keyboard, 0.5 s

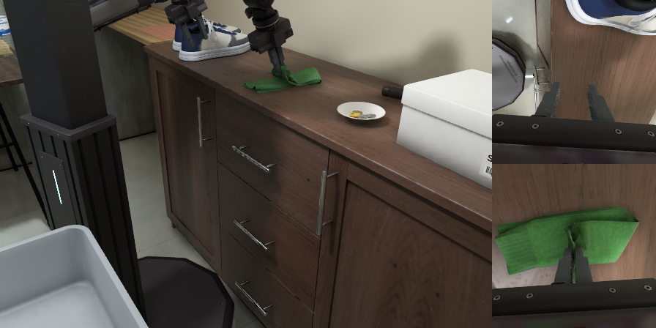R 91 342 1185, 29 94 18, 80 -34 49, 4. L -147 298 1332, 28 94 19, 78 -34 53, 40. Base. Camera 1256, 0 48 88, 100 0 0

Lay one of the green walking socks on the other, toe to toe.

R> a22 f19 s4 q1 z32
